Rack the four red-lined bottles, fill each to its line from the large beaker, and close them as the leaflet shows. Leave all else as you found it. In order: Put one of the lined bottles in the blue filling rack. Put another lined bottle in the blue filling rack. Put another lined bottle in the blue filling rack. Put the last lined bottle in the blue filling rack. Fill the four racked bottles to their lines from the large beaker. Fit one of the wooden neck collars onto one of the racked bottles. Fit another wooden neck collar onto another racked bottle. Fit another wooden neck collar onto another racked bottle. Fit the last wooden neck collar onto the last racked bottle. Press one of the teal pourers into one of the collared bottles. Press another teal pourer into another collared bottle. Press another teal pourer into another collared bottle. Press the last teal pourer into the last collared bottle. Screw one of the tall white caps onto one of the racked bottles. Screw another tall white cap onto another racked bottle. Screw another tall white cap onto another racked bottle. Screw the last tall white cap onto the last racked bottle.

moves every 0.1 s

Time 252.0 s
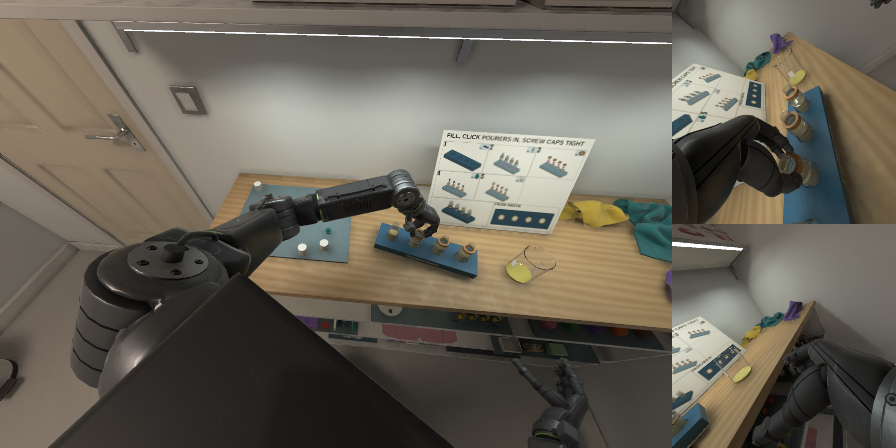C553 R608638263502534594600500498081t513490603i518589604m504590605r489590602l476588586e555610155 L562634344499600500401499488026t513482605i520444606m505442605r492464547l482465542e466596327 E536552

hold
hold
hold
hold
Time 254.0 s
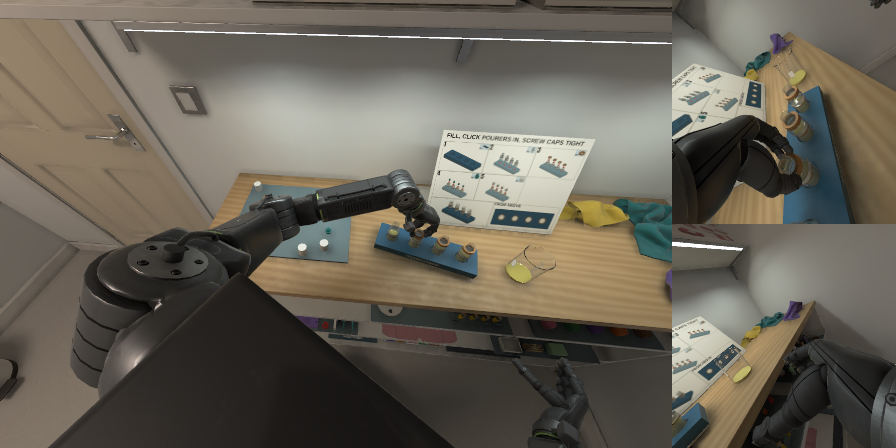C553 R608638263502534594600500498081t513490603i518589604m504590605r489590602l476588586e555610155 L562634344499600500401499488026t512482605i520445605m505442605r492464547l482465542e466596327 E536552

hold
hold
hold
Lt502486497i499507498
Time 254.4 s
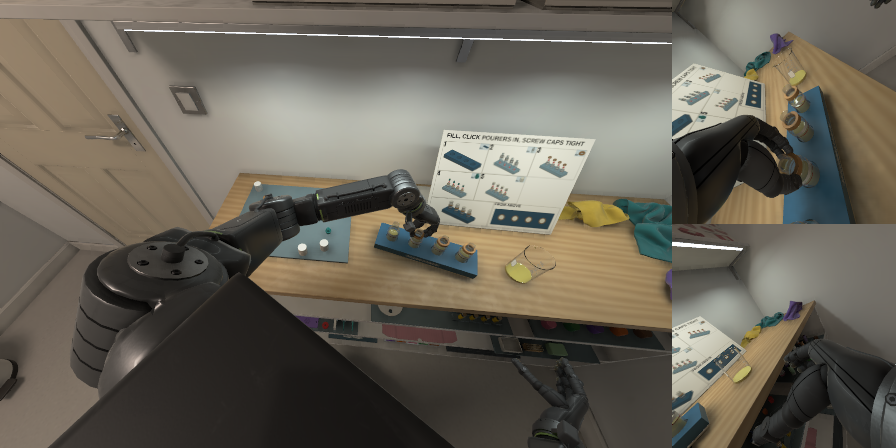C553 R608638263502534594600500498081t513490603i518589604m504590605r489590602l476588586e555610155 L562634344499600500401499488026t512482605i520445605m505442605r492464547l482465542e466596327 E536552

hold
hold
hold
hold
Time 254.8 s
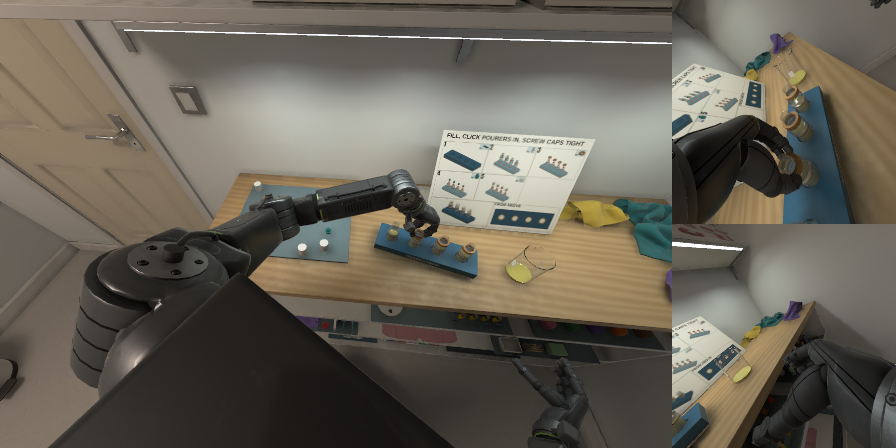C553 R608638263502534594600500498081t513490603i518589604m504590605r489590602l476588586e555610155 L562634344499600500401499488026t513482605i520445605m505442605r492464547l482465542e466596327 E536552

hold
Lt501491499i499505499m500503499
L499498499t500499500i500501500m500501500
L499497499t500501500i500499500m500499500
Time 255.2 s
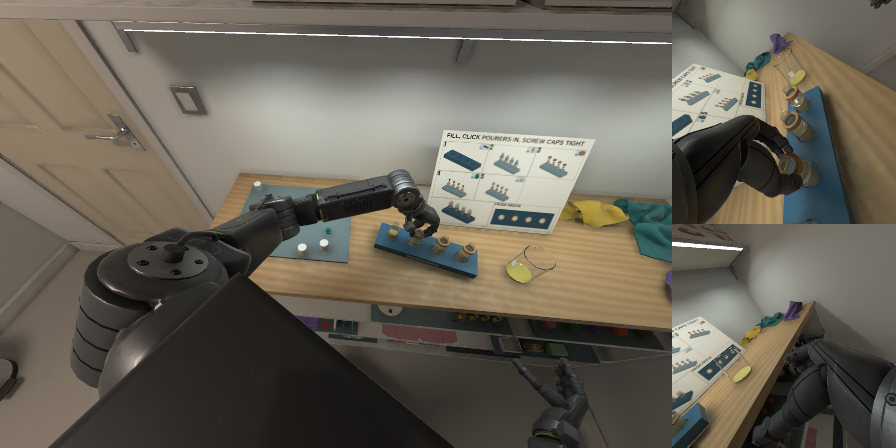C553 R608638263502534594600500498081t513490603i518589604m504590605r489590602l476588586e555610155 L562634344499600500401499488028t512484605i520444605m505442605r492464547l482465542e466596327 E536552

L499495499t500501500i500498500m500498500
L499490499t500501500i500498500m500498500
L499483500t500502500i500497500m500497500
L495473502t500506500i500491500m500493500r500501502l500501502
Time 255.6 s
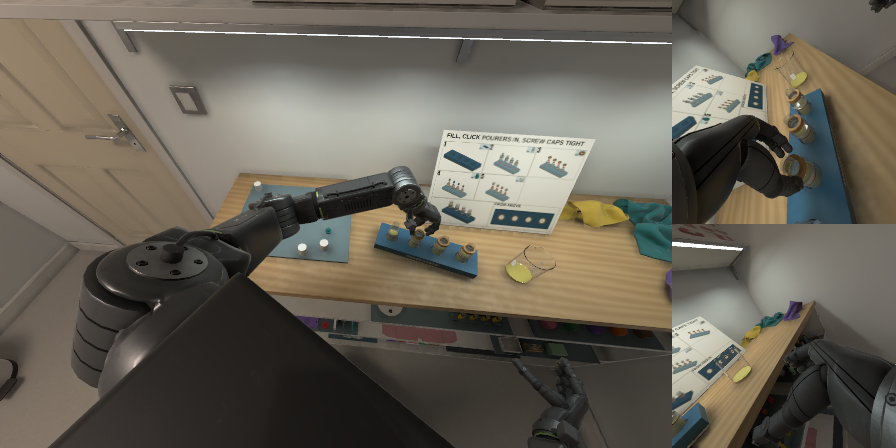C553 R608638263502534594600500498081t513490603i518589604m504590605r489590602l476588586e555610155 L562631344499600501401499488033t512485605i520441605m505439605r492464547l482465542e466595328 E536552

L488466504i500491500m500493500r500501503l500502504
L473470510t500503500r500502506l500501503
L458479517r500500504l501501505
L447490522r500500502
